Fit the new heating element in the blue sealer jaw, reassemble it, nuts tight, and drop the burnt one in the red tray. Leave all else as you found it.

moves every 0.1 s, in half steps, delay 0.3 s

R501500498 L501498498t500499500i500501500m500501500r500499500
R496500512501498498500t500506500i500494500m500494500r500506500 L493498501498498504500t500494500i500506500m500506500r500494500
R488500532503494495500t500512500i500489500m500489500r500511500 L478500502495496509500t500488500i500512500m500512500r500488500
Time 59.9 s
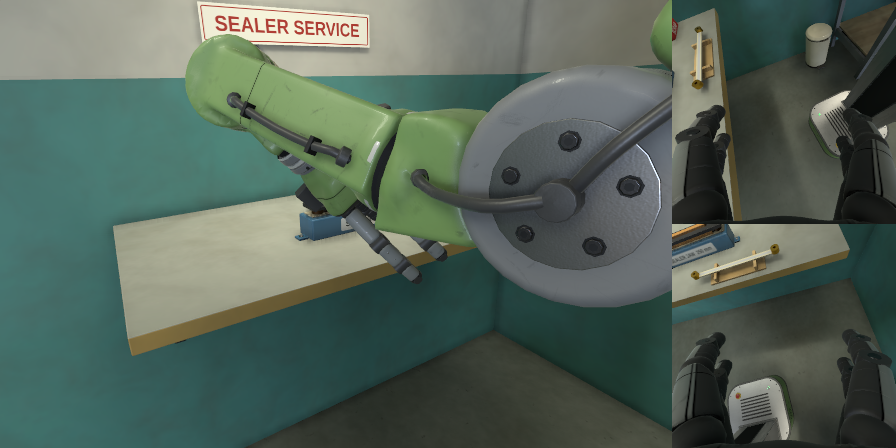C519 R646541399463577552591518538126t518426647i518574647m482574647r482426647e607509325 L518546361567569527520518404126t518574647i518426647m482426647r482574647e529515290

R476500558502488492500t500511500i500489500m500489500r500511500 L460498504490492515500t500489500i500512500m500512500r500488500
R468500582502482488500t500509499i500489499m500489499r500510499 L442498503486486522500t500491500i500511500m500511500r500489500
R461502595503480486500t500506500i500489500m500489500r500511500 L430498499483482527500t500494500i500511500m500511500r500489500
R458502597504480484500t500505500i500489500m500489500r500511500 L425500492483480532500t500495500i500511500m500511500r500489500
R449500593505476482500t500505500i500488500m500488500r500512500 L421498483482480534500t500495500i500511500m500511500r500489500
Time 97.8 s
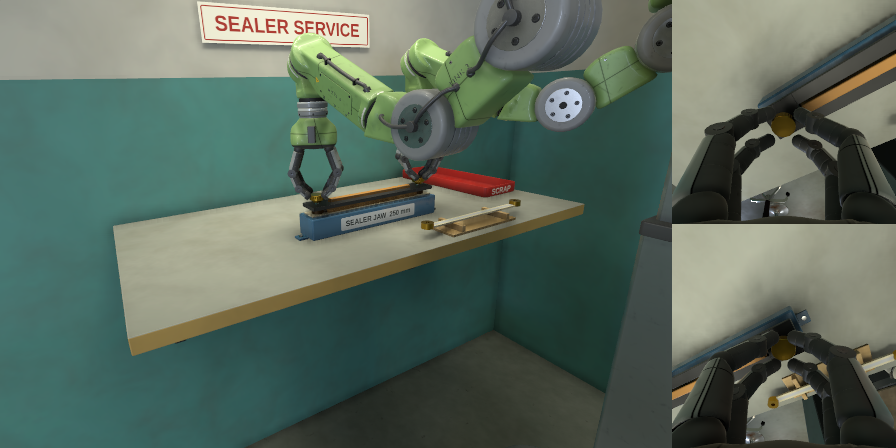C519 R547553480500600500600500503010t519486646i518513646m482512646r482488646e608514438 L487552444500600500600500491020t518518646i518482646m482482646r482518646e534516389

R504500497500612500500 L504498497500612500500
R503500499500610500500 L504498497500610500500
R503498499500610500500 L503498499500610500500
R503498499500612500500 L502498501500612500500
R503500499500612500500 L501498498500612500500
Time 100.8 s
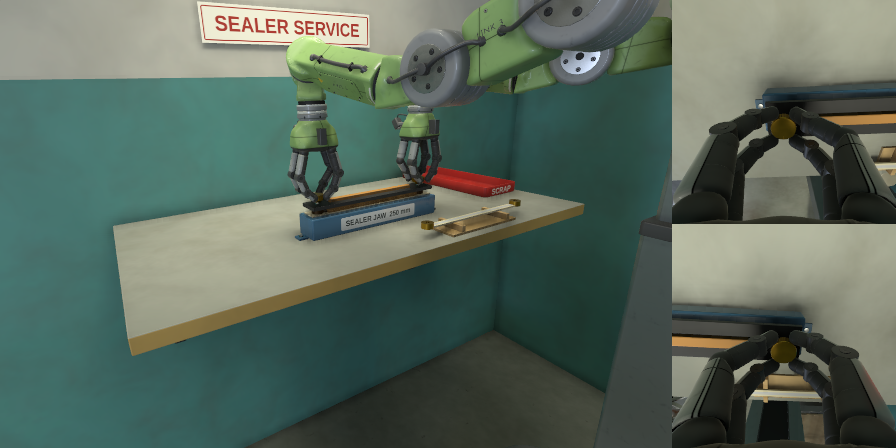C519 R547554480500600500583500556010t519487646i518514646m482512646r482487647e611493436 L487554444501600500590500543010t518513646i518487646m482487646r482514646e537498386

R503500499500444500500i500495500m500501499r500506499 L503498499500444500500t500494500i500499500m500507499r500501500
R503500499500416500500i500496499r500503499 L501498498500416500500t500497499i500504499m500505498r500496499
R501500498500398500500t499504499i500494497m500493498r500507497 L501500498500398500500t500495497i500510497m500510495r500491497
R501500498500390500500t499507498i500489495m500488496r500512495 L503500499500390500500t500492495i500514495m500514493r500487495
R501500498500388500500t500508497i500487494m500486495r500514493 L503498499500388500500
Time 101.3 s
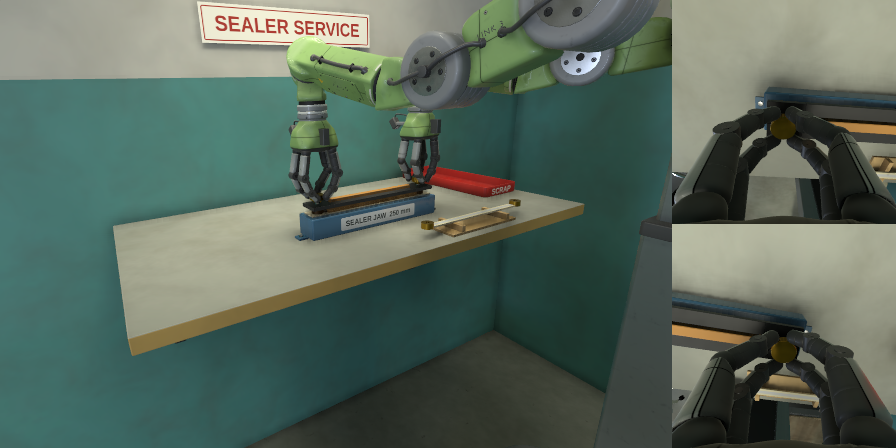C519 R548554480500600500570500571007t519487646i518511648m482510646r482491648e611494436 L487554444500600500580500560004t519508648i518488647m482490648r482512647e537499386

R501498498500388500500e496522503 L503498499500388500500m500512494e498508504
R501498498500388500500 L503498499500390500500
R501498498500388500500r500512494 L503498499500388500500
R501498498500390500500 L503498499500388500500
R502498496498388499500 L503498499500388500500
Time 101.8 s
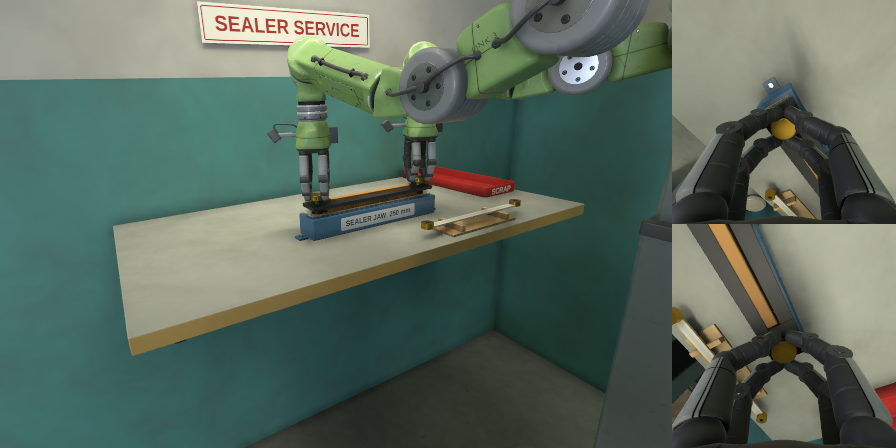C519 R547554480500600500479500598003t519490646i518509647m482507646r482493647e611498436 L487554444500600500493500600000t519507646i518492646m482491647r482508646e537504386

R504498497498388499500 L503498499500388500500
R504500497500388500500 L503498499500388500500
R504498497500388500500 L503498499500388500500
R504498497500388500500 L503498499500390500500
R504500497500388500500 L503498499500388500500
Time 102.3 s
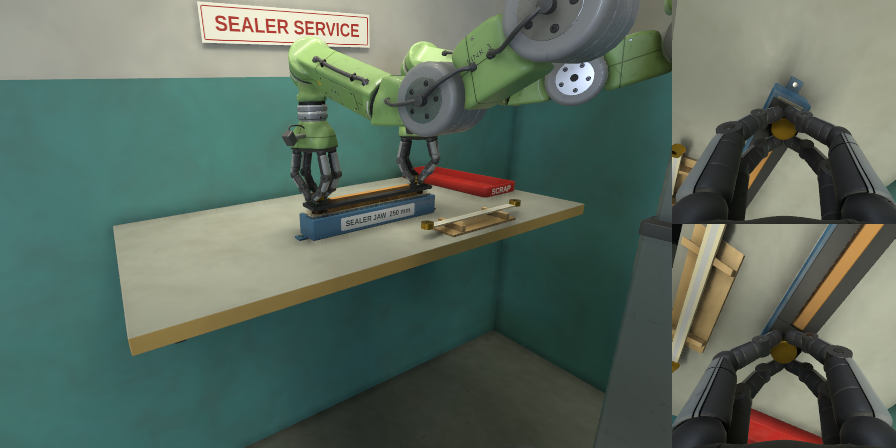C519 R547554480500600500405500532002t519491645i518509646m482507646r482493647e611502437 L487554444500600500411500545000t519507646i518492646m482492646r482508646e536508387

R504498497500388500500 L503498499500388500500
R504498497500388500500 L503498499500390500500
R504500497500388500500e496506503 L503498499500388500500e495508504
R504500500500390500500 L503498499500388500500
R504498500501388498500 L503498499500388500500e499498502
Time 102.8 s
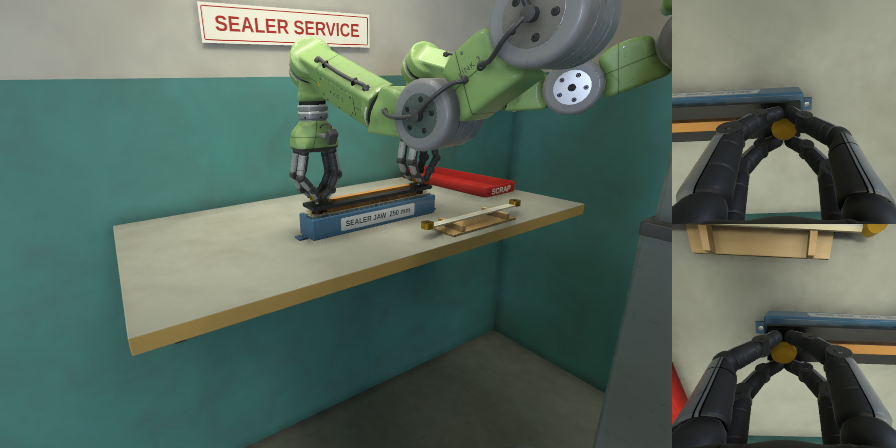C519 R547554480500600500424500435002t519491645i518509646m482507646r482492647e610506437 L487554444500600500415500447000t519507646i518492646m482492646r482508646e535513388

R503500499501388498500e496504503 L501498498500388500500e500494500
R503500499500390500500 L501498498500390500500
R504498500500390500500 L503498499502390501500e499502502
R504498500500388500500 L503498499502388501500e500496500
R503500499500388500500e496508503 L503500499500388500500e500496500
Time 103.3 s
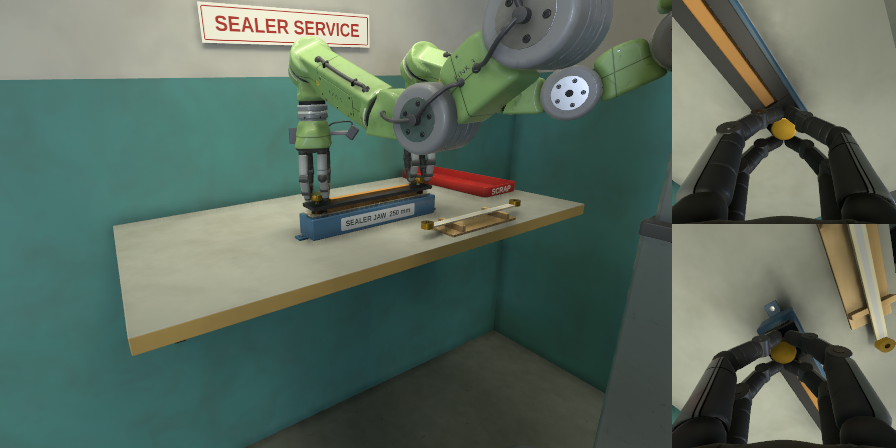C519 R547554480500600500517500401002t519491645i518509646m482506646r482492647e610508437 L487554444500600499502499400000t519507646i518492646m482492646r482509646e535514388

R503500499500390500500 L503498499500390500500
R503498499500392500500 L503498499500392500500
R503498499500408500500 L503498499500408500500
R503498499499432502500 L503498499500432500500
R501498498499462502500 L503498499500462500500
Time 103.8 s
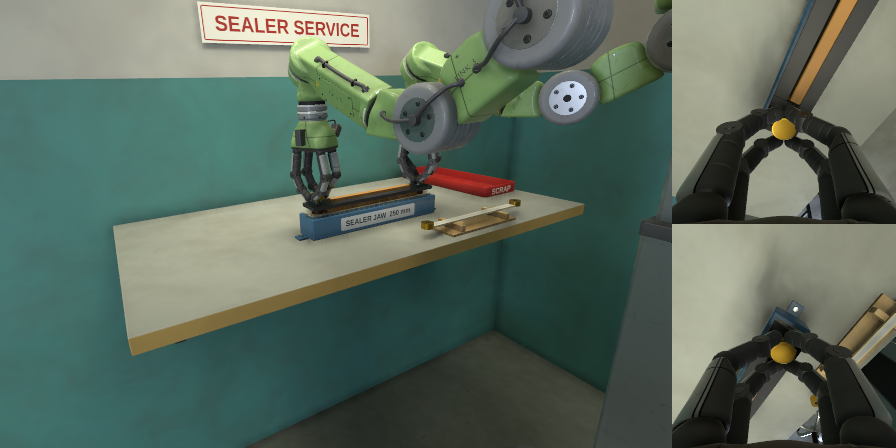C519 R547554480500600500593500463002t519491645i518509646m482506646r482492647e609511438 L487554444500600500587500450000t519507646i518492646m482492646r482509646e535515389

Re493532505
hold
hold
R503492499i500490496m500491496r500512495e500488500 L503492499t499494497i500508496m500510496r500491496
R503484499t499504498i500491496r500511495 L503484499m500509496
